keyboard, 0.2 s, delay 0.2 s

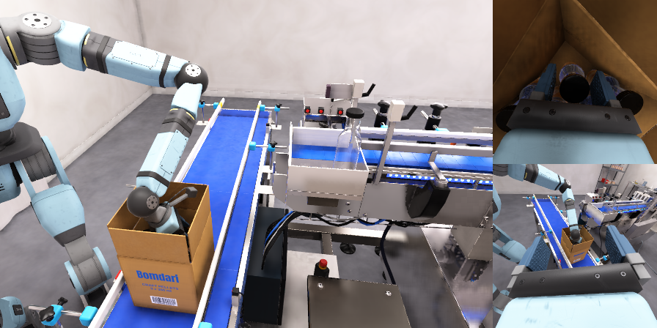R -543 165 311, 60 7 79, 76 -36 -54, 94. L -180 636 620, 46 87 19, 37 1 -93, 58. Camera 1397, 0 54 84, 100 1 0

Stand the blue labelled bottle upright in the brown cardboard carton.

L> d1 r12
